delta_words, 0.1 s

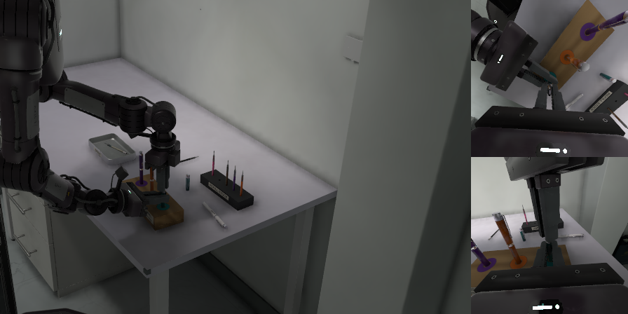R -146 923 1418, 82 21 53, 54 0 -84, 10. L -146 885 1417, 0 100 0, 41 0 91, 9. Base. Camera 998, 3 48 87, 100 -6 0

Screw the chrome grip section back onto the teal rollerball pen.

R right 1 tipaway 0 close 9 L right 3 away 3 tipaway 0 close 8 B500500500
